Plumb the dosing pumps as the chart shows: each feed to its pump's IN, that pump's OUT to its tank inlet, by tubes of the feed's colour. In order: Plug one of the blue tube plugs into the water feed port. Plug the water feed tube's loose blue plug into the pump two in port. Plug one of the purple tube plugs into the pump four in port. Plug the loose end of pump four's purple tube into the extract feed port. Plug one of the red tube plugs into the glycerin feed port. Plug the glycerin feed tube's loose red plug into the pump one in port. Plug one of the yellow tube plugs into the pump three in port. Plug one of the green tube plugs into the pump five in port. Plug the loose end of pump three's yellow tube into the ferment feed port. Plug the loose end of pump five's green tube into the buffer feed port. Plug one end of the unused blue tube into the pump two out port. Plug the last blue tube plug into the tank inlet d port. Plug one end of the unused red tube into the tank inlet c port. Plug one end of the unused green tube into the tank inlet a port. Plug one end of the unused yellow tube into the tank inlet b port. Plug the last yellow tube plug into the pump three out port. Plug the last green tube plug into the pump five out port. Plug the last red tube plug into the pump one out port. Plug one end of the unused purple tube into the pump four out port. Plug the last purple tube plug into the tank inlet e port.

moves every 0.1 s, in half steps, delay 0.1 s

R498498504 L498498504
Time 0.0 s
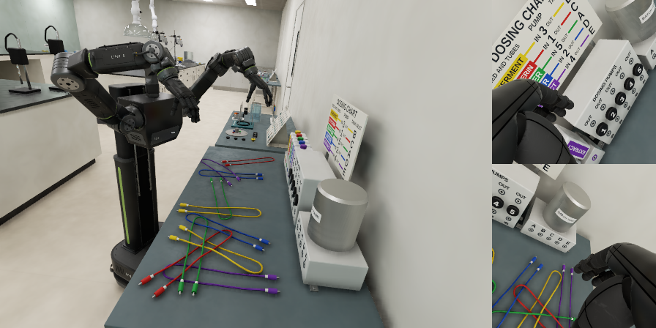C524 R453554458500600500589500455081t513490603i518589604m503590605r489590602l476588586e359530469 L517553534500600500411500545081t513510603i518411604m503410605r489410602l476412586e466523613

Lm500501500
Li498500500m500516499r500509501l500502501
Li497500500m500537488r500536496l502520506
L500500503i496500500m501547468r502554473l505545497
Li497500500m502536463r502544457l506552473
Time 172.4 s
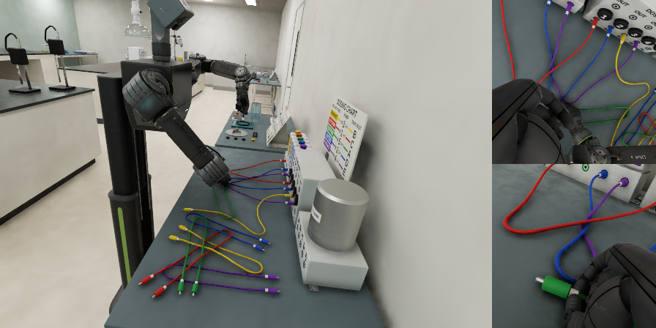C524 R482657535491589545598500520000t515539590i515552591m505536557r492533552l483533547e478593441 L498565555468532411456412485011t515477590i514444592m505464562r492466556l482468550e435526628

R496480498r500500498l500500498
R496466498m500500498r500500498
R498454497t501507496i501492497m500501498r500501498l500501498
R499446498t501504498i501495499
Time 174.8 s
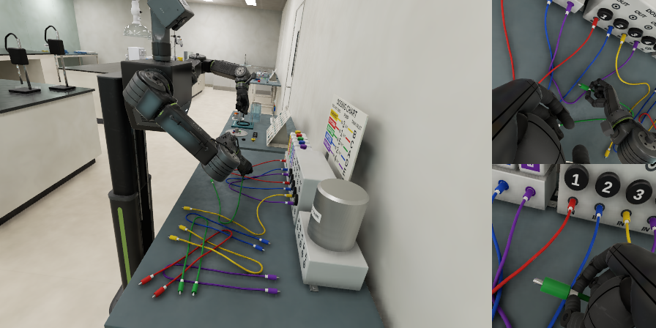C524 R508633522494587548593523470000t515538590i515552591m505537553r491536547l482535543e486582432 L498565555468532411456412484011t515477590i514444592m505464562r492466556l482468550e434526628

R548498454507544517500e528452487
R546498450507544517500e517466483
R543498450509544516500e504482478
R538500446510544515500e493496473
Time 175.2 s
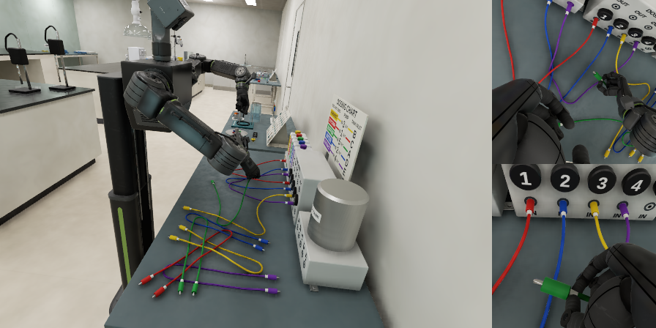C524 R517633514498585553579533449000t515538590i515552591m505537553r491536547l482535543e490575430 L498565555468532411456412485011t515477590i514444592m505464562r492466556l482468550e434525628

R535500446512542513500
R531502444512542513500
R529502440512542513500
R525504438514544512500
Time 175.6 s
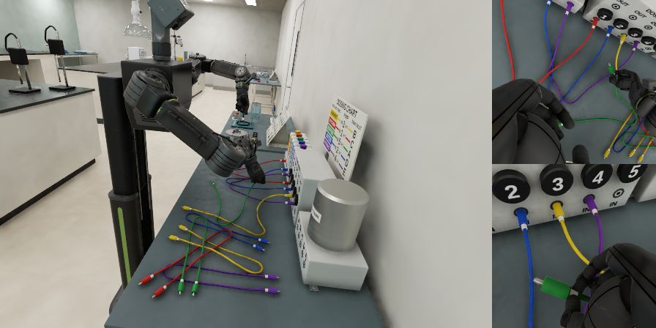C524 R524633506505581558561544434000t515538590i515552591m505537553r491536547l482535543e488574424 L498565555468532411456412485011t515477590i514444592m505464562r492466556l482468550e434525628

R524504437515544511500
R522506435516544508500e479504461
R521508433516544508500
R520508432517542507500
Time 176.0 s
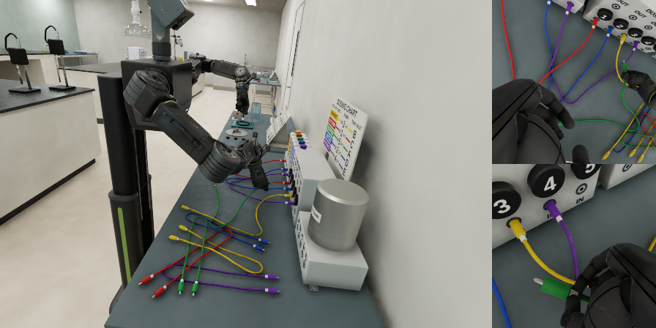C524 R529634495515577562538554425000t515538590i515552591m505537553r491536547l482535543e485576418 L498565555468532411456412485011t515477590i514444592m505464562r492466556l482468550e434525628

R519512430517542507500
R521514429518542504500
R522520428518544504500
R527528424518544502500t501506496i501494497
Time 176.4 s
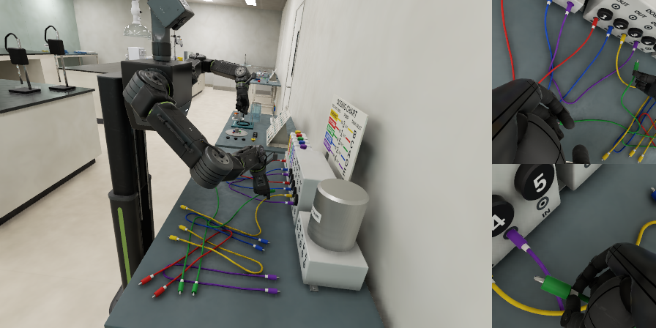C524 R534636484528571565516563424000t515538591i515552591m505537553r491536547l482535543e480577410 L498565555468532411456412485011t515477590i514444592m505464562r492466556l482468550e434525628

R533538425518542502500t501507495i501493496
R538544436514530500500t501509494i501492496e471530494
R541546451507518500500t501510494i501491496e480532510
R534542468503508500500t502511493i502490495e491526519
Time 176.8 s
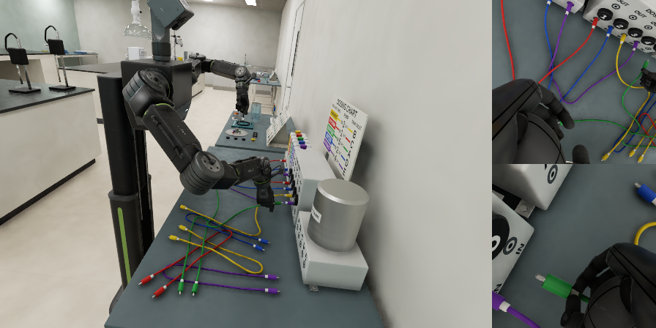C524 R540642472542565563498571429000t515538590i515552591m505537553r491536547l482535543e474580406 L498565555468532411456412484011t515477590i514444592m505464562r492466556l482468550e434525628

R526532484502504499500i502489495e501514519
R514518492
hold
Rt501508495i501493497
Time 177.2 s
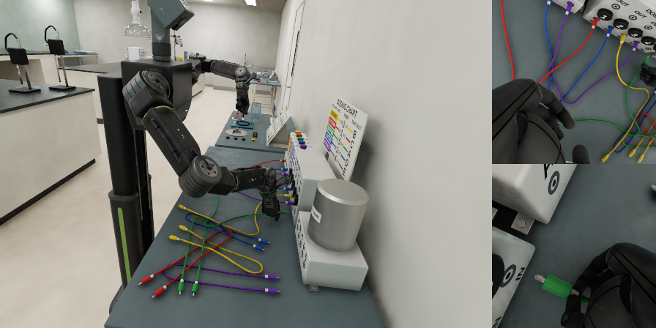C524 R546648468545564563495572431000t515538590i515552591m505537553r491536547l482535543e473583409 L498565555468532411456412484011t515477590i514444592m505464562r492466556l482468550e434525628

Rt501505497i501495498
hold
hold
hold
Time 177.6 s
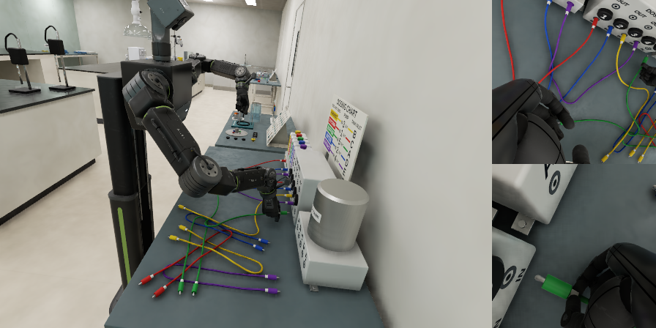C524 R546648468545564563495572431000t515538590i515552591m505537553r491536547l482535543e473583409 L498565555468532411456412484011t515477590i514444592m505464562r492466556l482468550e434525628

R508498504
R517498510
R522496514t501506497
R518496512
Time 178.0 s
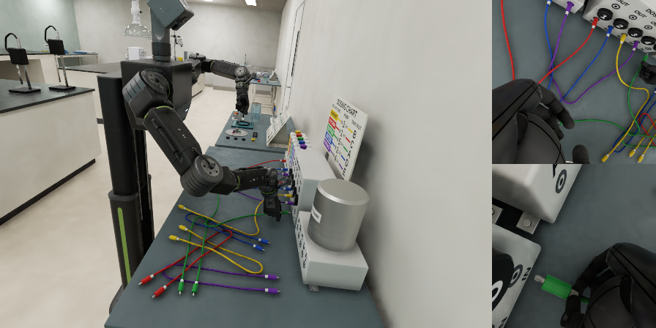C524 R548648469545564563495572431000t515538590i515552591m505537553r491536547l482535543e474584410 L498565555468532411456412484011t515477590i514444592m505464562r492466556l482468550e434525628

R510496507t501505497
R504498502
hold
hold
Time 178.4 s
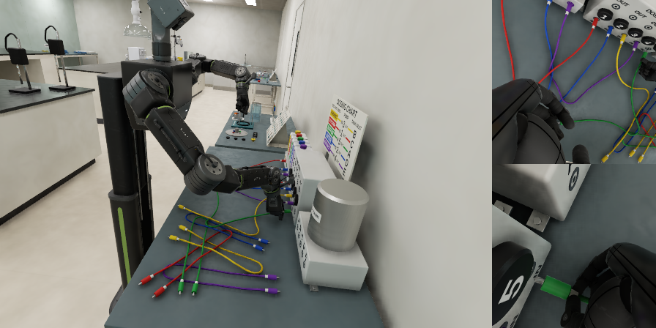C524 R550648470545564563495572431000t515538590i515552591m505537553r491536547l482535543e476584413 L498565555468532411456412485011t515477590i514444592m505464562r492466556l482468550e434525628

R499498496
R501498494
R503498493
R507498495
R509498496500504497500
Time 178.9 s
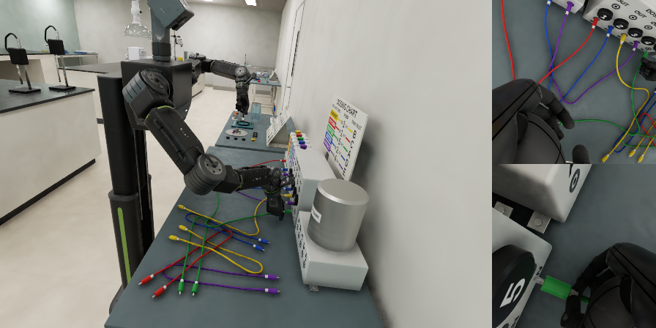C524 R550648470545564563495572431000t515538590i515552591m505537553r491536547l482535543e476583413 L498565555468532411456412484011t515477590i514444592m505464562r492466556l482468550e434525628

R512498496501506494500
R510494497500508493500e494514509
R508490497e491516509
R508486497499506496500t501506496i501494497e491514509
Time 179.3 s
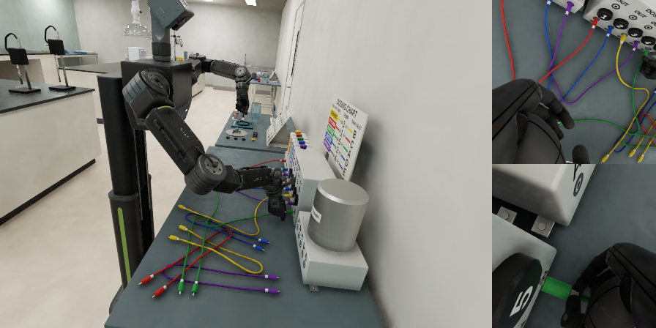C524 R552648469548563562495572431000t515538590i515552591m505537553r491536547l482535543e476584413 L497565555468532411456412484011t515477590i514444592m505464562r492466556l482468550e434525628

R508486497499504496500t501507496i501493497e494510509
R508490497t502508495i501492496
Rt503509495i502491496
Rt503510493i502490495
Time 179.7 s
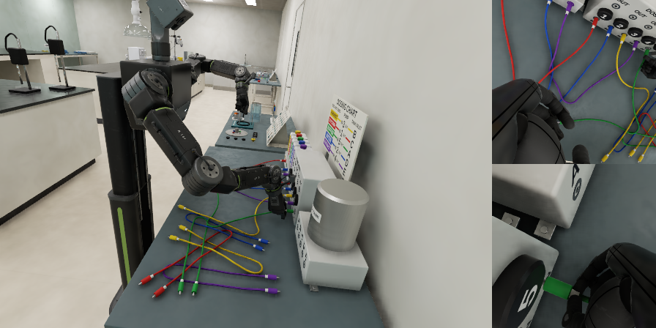C524 R552646469551562560494572431000t514538590i515552591m505537553r491536547l482535543e474586414 L497565555468532411456412485011t515477590i514444592m505464562r492466556l482468550e435525628

Rt503511493i502489495
hold
hold
R510498497
R515496497
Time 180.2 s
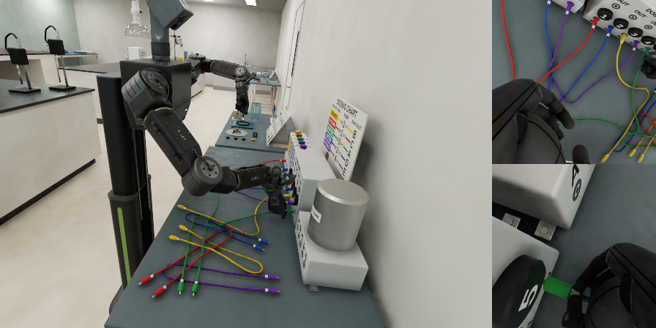C524 R552646469551562560494572431000t514538590i515552591m505537553r491536547l482535543e474586415 L497565555468532411456412485011t515477590i514444592m505464562r492466556l482468550e435526628

R521496495
R523496494
R527496493
R528498495
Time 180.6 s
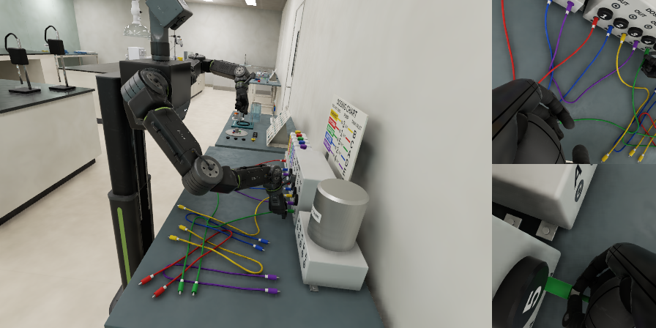C524 R553645469551562560494572431000t514538590i515552591m505537553r491536547l482535543e475586415 L497565555468532411456412485011t515477590i514444592m505464562r492466556l482468550e435526628

hold
R521498495
hold
hold
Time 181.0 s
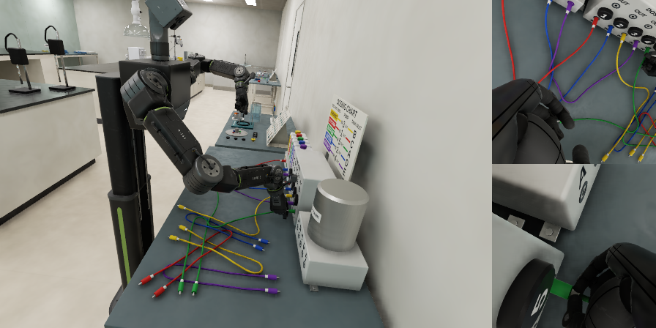C524 R554645469551562560494572431000t514538589i515552590m505537553r491536547l482535543e475586416 L496565556468532411456412485011t515477590i514444592m505464562r492466556l482468550e435526628

hold
R512498496
R503498498
R499498498
R497498500
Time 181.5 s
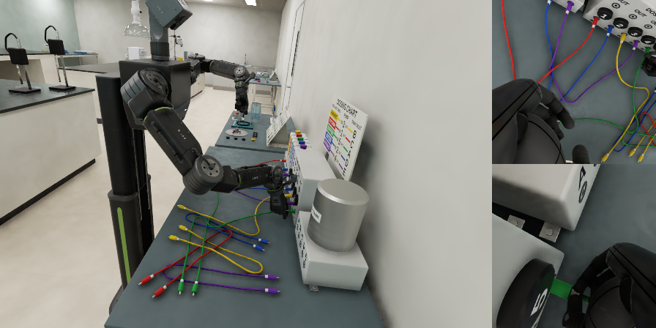C524 R554645469551562560494572431000t514539590i515552591m505537553r491536547l482535543e475586416 L497565555468532411456412485011t515477590i514444592m505464562r492466556l482468550e435526628

R496498498t502504496i501493497m500500502r500500501l500500501
Rt501493500i500499500m500499506r500499503l501498504
Rt500486501i499504501m500500507r500498507
Rt500485501i499505501m500501506r500499505l501498506
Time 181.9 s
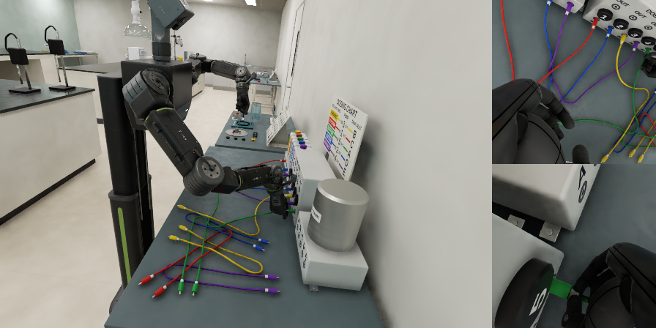C524 R554645469551562560494572431000t514537589i515551591m505537555r492535548l482535544e475587415 L498565555468532411456412484011t515477590i514444592m505464562r492466556l482468550e435525628

R497498500i500504500m500500505l500499504
Rt500496500i500502500r500500502
Ri500501500
Ri500499500r500500502
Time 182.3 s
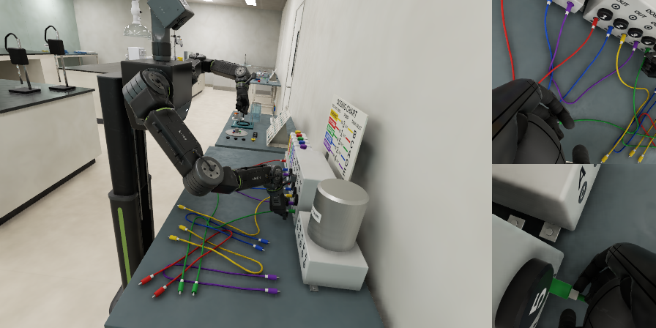C524 R554645469551562560495572431011t514523590i515557592m505537562r492534554l482533550e475586415 L498565555468532411456412484011t515477590i514444592m505464562r492466556l482468550e434525628

Ri500499500
R492496499r500500502
R474486499
R453470496
R430448491502492499500e467488440
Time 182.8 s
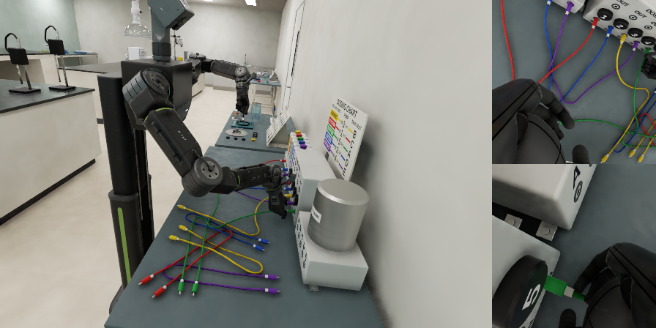C524 R552644469551562560494572431011t514523590i514556592m505537563r492534556l482533550e474587414 L498565555468532411456412485011t515477590i514444592m505464562r492466556l482468550e434525628

R411428482505486497500e456476418
R404414472508476494500e446462403
R406406464510470493500e439450401
R411402458513466494500e436436400
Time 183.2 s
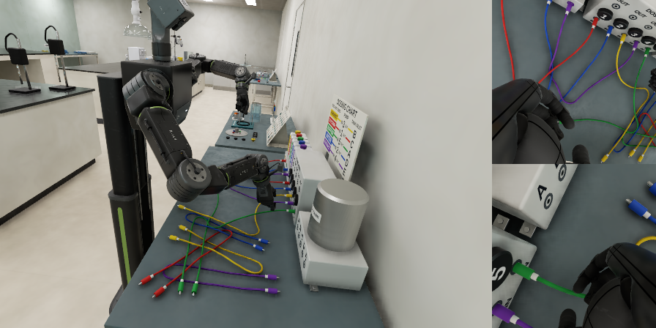C524 R537632466547559566502574432010t514523590i515556592m505537563r492534556l482533550e467583402 L497565555468532411456412485011t515477590i514444592m505464562r492466556l482468550e434525628

R418400453513464494500
R422398450515460494500
R424396449517458496500
R425396446517458496500
